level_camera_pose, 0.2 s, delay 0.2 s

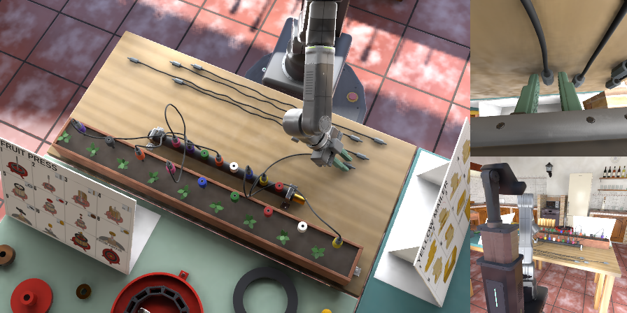R 280 1499 589, 65 71 -26, 38 0 93, 24. Base. Camera 1519, -3 92 38, 100 3 0
R570875397565571474538500593024 B500500500

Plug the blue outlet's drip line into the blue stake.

R570876397565571473538500592000
